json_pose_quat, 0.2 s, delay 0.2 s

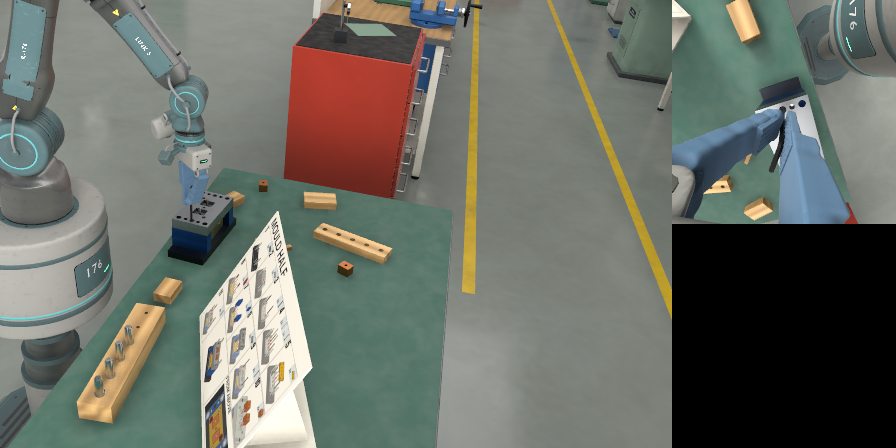R 365 91 149, 0 -2 -100, -79 61 -1, 4. Base. Camera 906 -1093 924, -14 83 -53, 97 23 11
{"arm": {"position": [0.365, 0.091, 0.149], "rotation": [0.001, 0.442, -0.897, 0.008], "gripper": 0.004}, "base": [0.000, 0.000, 0.000]}

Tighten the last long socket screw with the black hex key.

{"arm": {"position": [0.366, 0.091, 0.147], "rotation": [0.000, 0.066, -0.998, 0.011], "gripper": 0.000}}
